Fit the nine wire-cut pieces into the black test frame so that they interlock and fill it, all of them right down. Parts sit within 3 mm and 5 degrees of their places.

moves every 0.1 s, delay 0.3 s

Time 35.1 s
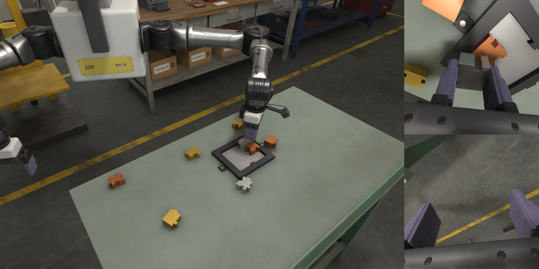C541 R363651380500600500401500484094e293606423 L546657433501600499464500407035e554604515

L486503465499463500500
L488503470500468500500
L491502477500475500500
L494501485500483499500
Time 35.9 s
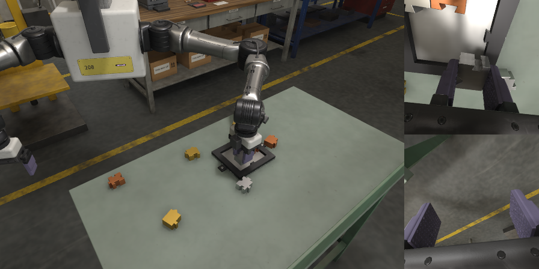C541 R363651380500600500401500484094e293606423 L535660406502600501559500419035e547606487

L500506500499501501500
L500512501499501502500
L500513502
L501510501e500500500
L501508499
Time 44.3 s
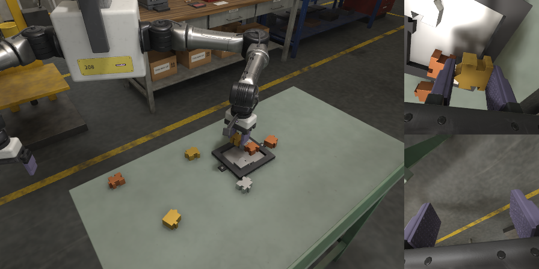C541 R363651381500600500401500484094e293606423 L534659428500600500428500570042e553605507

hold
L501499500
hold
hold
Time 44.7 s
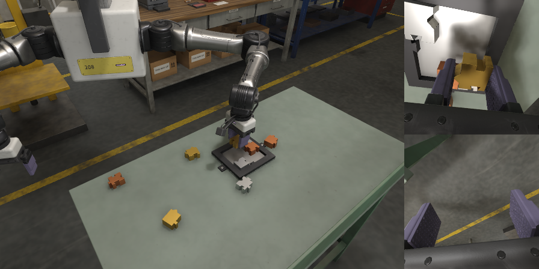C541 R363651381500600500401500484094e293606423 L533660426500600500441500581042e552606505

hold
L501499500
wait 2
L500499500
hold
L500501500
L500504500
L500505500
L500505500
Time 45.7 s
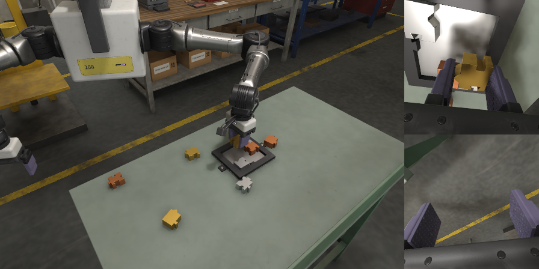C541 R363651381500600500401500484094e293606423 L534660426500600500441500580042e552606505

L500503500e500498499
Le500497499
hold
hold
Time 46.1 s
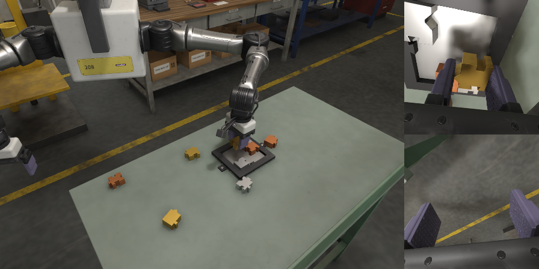C541 R363651381500600500401500484094e293606423 L533662426500600500441500580042e552606505

hold
L501503500
L501506499
L501506499
L500505500
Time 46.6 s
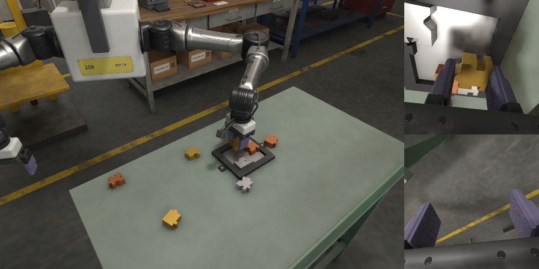C541 R363651381500600500401500484094e293606423 L533662426500600500441500580042e552605505

L500506500
L500506501
L500505501
L500503501
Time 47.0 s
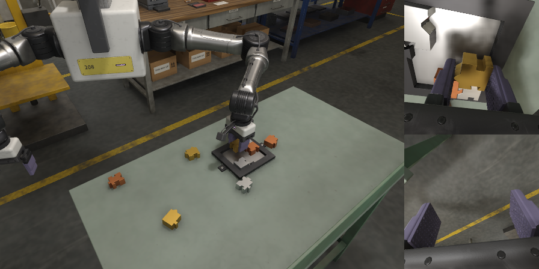C541 R363651381500600500401500484094e293606423 L534665426500600500440500580042e552606505

L500501500
hold
hold
L500500500500500500515
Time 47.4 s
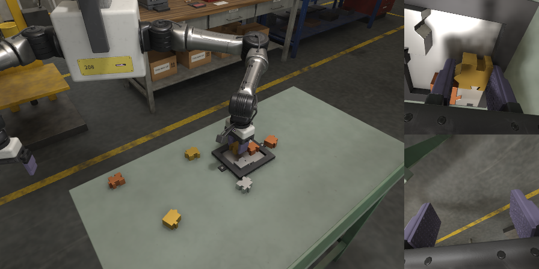C541 R363651381500600500401500484094e293606423 L533668426500600500441500580042e552607505

L500500500500500500505
hold
hold
hold
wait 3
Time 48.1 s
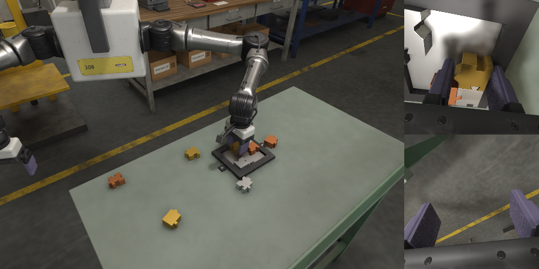C541 R363651381500600500401500484094e293606423 L533668426500600500441500580050e552607504

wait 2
L500493500
L500486500
L502484501
L506486502500500500510
L515488504500498500500
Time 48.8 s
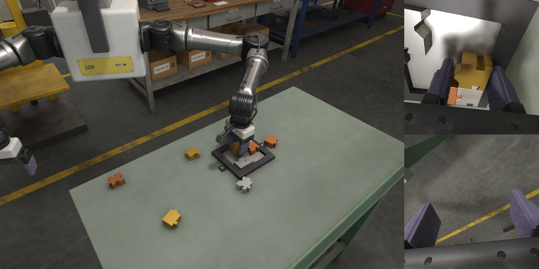C541 R363651381500600500401500484094e293606423 L533667426500600500441500580047e552607505

L525491507500495500500
L538494512500492500500
L547497515500490500500
L551502517500489500500
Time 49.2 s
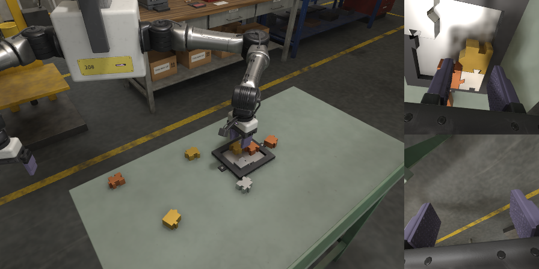C541 R363651380500600500401500484094e293606423 L536661427500600500440500580051e553605507

L548507515500490500500
L537508512500492500500
L523507507500495500500
L511504503
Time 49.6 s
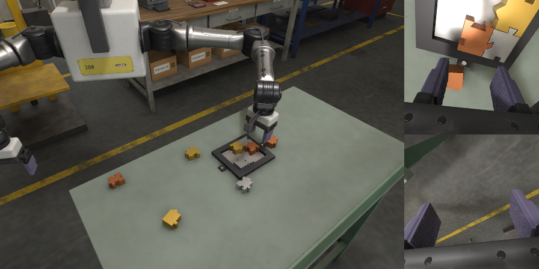C541 R363651381500600500401500484094e293606423 L555659433500600500429500571057e554604514

hold
hold
hold
hold
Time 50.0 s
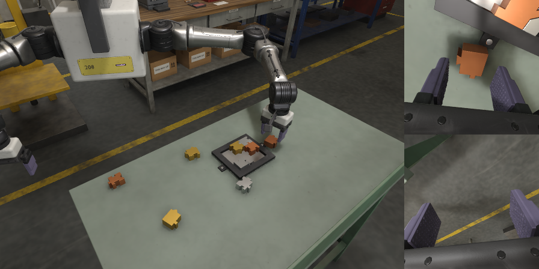C541 R363651381500600500401500484094e293606423 L567662437499600500424499565057e554605517

hold
L499500500
hold
L499500500
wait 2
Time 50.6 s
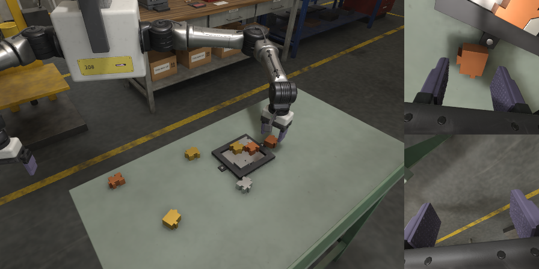C541 R363651380500600500401500484094e293606423 L566662437500600500424500565057e554605517

L501508500
L501515499500499500492
L500517500
L500514500
L501508500
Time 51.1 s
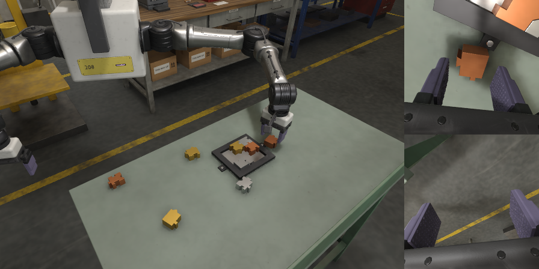C541 R363651380500600500401500484094e293606423 L566664437500600500424500565057e554605517

hold
hold
L500500500500500500460
L500500500500500500460
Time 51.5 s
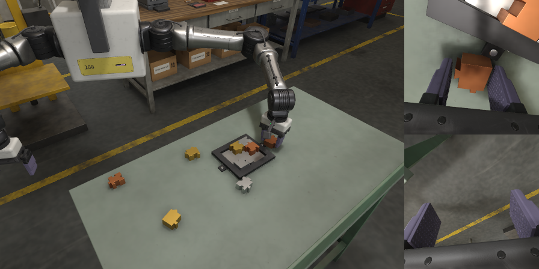C541 R363651381500600500401500484094e293606423 L567669437500600500423500564049e554606516

L500500500500500500460
hold
L500499500
L500493500
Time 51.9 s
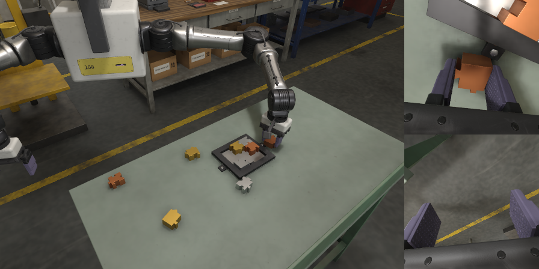C541 R363651380500600500401500484094e293606423 L567669437500600500423500564041e554606516

L500486500
L500478500
L501474500
L501481499
hold
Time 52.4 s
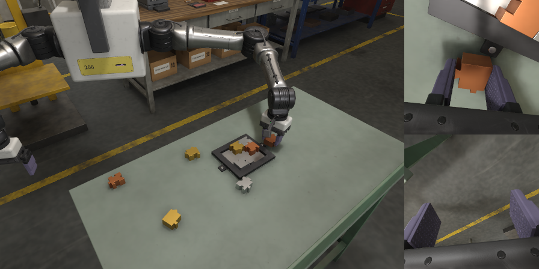C541 R363651381500600500401500484094e293606423 L566667437500600500423500564041e554606516

hold
hold
L488496495500502500500
L475493490500504500500e500497494
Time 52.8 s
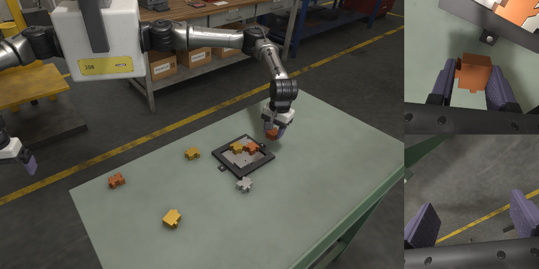C541 R363651381500600500401500484094e293606423 L567660437500600500423500564041e554604517

L461492484500506500500e500497489
L452493480500508500500e499498483
L448496478500509500500
L449499479500508500500
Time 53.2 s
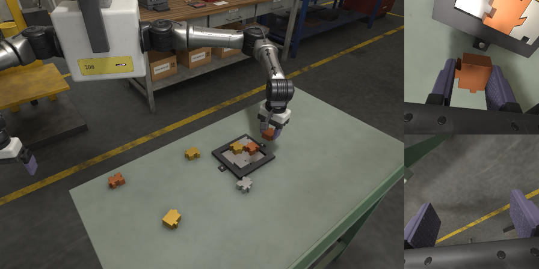C541 R363651381500600500401500484094e293606423 L561658435500600500425500566041e554604516

L452503481500507500500
L458505483500507500500
L468505487500505501500
L479503491500503501500
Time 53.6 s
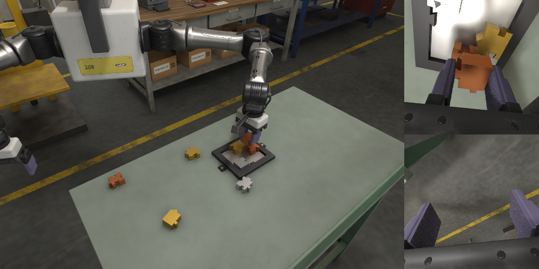C541 R363651381500600500401500484094e293606423 L540657426500600500434500575041e553604506

L490501496500502500500
hold
L500499500
hold
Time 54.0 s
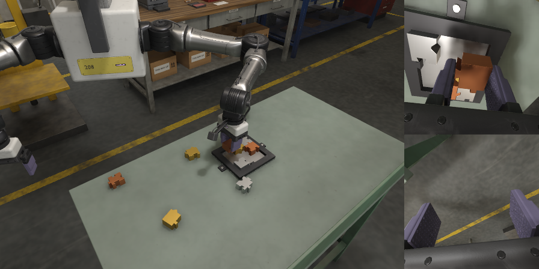C541 R363651380500600500401500484094e293606423 L525659420500600500440500580041e551606498

hold
L500502500
L500505500
L500506500
L500504500
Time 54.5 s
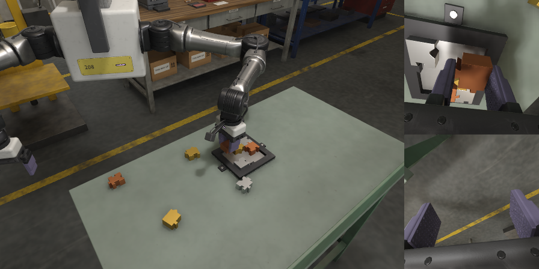C541 R363651381500600500401500484094e293606423 L525660420500600500440500580041e551606497

L500502500
hold
hold
hold
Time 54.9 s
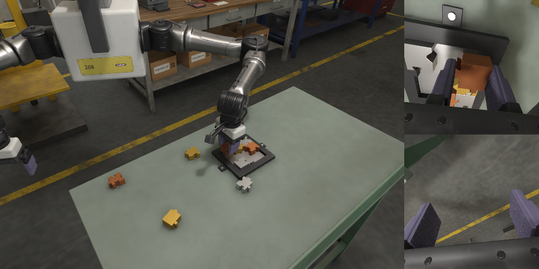C541 R363651381500600500401500484094e293606423 L524662420500600500440500580041e551607497

L501502499
L502505499
L501506499e500498499
L500505500
L500505500
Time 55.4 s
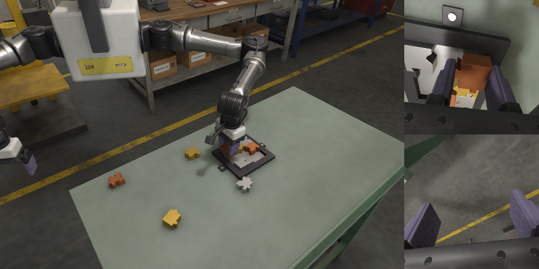C541 R363651381500600500401500484094e293606423 L525663420500600500440500580041e551607497

L500506500
L499505500
L499503500
hold
